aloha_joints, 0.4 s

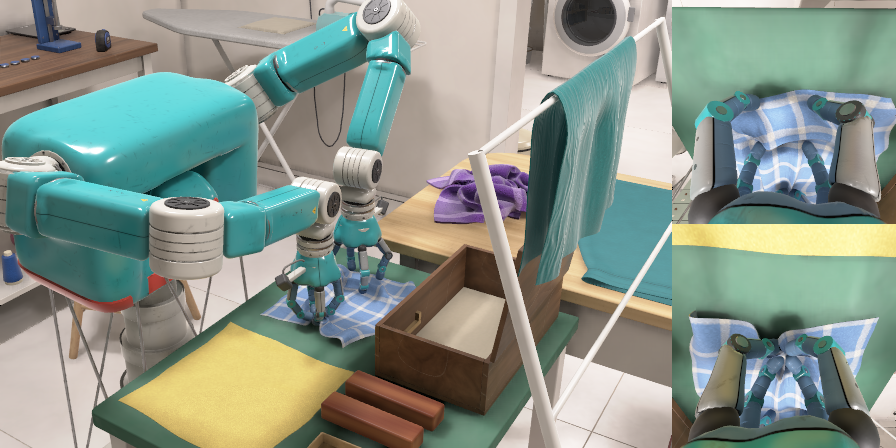R joints 96 23 -84 99 91 -79 -39, 378 11 8, 0 -1 -100, -69 72 -1, 9, tips 0 -13 119, 11 0 117, 0 10 118, -9 0 117. L joints 123 47 -125 123 -75 44 127, 372 157 13, 0 0 -100, 72 70 -1, 68, tips 0 42 123, 42 0 123, 0 -40 123, -40 0 123. Torso joints 313. Base. Camera 1025 -934 737, -48 76 -44, 85 53 -1
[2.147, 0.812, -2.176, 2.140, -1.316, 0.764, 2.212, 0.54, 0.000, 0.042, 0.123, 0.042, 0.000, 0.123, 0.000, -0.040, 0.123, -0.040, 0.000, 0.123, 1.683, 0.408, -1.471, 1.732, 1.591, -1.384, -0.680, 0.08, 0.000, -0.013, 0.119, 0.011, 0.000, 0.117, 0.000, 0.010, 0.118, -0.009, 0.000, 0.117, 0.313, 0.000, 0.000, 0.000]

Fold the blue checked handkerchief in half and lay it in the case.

[2.136, 0.806, -2.181, 2.137, -1.323, 0.755, 2.213, 0.13, 0.000, 0.019, 0.118, 0.012, 0.000, 0.115, 0.000, -0.010, 0.114, -0.011, 0.000, 0.115, 1.674, 0.402, -1.479, 1.730, 1.586, -1.376, -0.681, 0.00, 0.000, -0.004, 0.115, -0.003, 0.000, 0.112, 0.000, -0.003, 0.111, 0.004, 0.000, 0.112, 0.312, 0.000, 0.000, 0.000]
